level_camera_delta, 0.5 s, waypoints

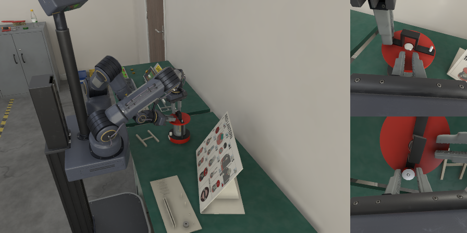R -1 821 1370, 0 100 -1, -80 -1 -60, 30. L -24 829 1296, 76 41 50, 55 -1 -83, 14. Base. Camera 983, -1 53 85, 100 1 0

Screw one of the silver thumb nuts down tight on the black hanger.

R500500500500439500492 L499505500499499502500 B500500500
